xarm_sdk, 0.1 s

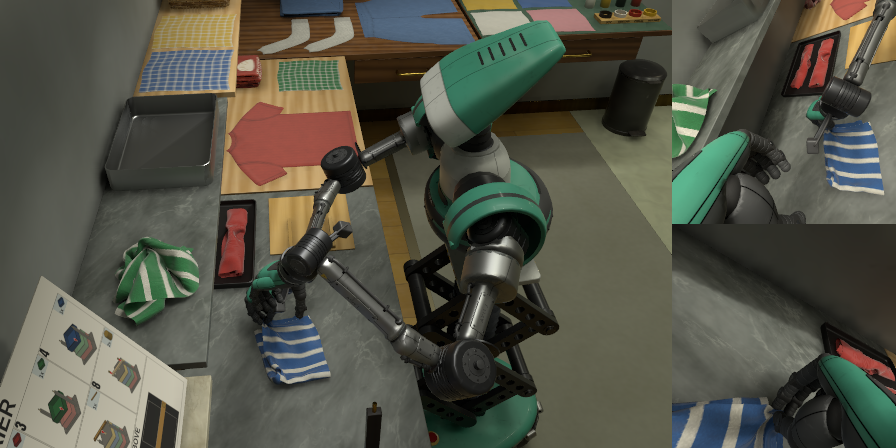R 543 109 48, -3 1 -100, 94 -35 -3, 0, tips 15 43 122, 21 56 125, 4 56 124, -12 51 122, -27 53 109. L 476 295 309, -8 9 -99, -69 71 12, 45, tips 15 -17 124, 21 -77 125, 4 -77 125, -13 -77 122, -28 -79 110. Base. Camera 440 1083 1210, -6 -75 -66, -100 8 0
right.set_servo_cartesian([542.9, 108.8, 48.4, -178.4, 0.3, 69.3])
right.set_gripper_position(0)
right.move_thumb(14.6, 42.9, 122.2)
right.move_index(21.1, 55.7, 125.0)
right.move_middle(4.0, 56.1, 124.2)
right.move_ring(-12.4, 51.4, 121.5)
right.move_little(-27.1, 53.5, 109.4)
left.set_servo_cartesian([475.9, 295.2, 308.9, 173.3, 0.2, -136.0])
left.set_gripper_position(396)
left.move_thumb(15.0, -16.8, 124.4)
left.move_index(21.0, -76.6, 125.3)
left.move_middle(3.6, -76.6, 125.3)
left.move_ring(-12.6, -76.9, 121.5)
left.move_little(-27.6, -79.4, 109.7)
base.move(0.0, 0.0, 0.0)

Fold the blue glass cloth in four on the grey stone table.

right.set_servo_cartesian([543.2, 109.1, 46.3, -178.5, 0.2, 69.2])
right.move_thumb(16.3, 50.2, 119.5)
right.move_index(20.5, 49.0, 122.6)
right.move_middle(4.1, 54.6, 123.5)
right.move_ring(-12.5, 51.8, 121.5)
right.move_little(-27.1, 53.4, 109.4)
left.set_servo_cartesian([475.8, 295.1, 308.9, 173.3, 0.3, -136.0])
left.set_gripper_position(400)
left.move_thumb(15.1, -16.4, 124.4)
left.move_index(20.9, -76.7, 125.3)
left.move_middle(3.6, -75.8, 125.2)
left.move_ring(-12.6, -77.1, 121.6)
left.move_little(-27.5, -79.6, 109.7)
base.move(-0.1, 0.0, 0.0)
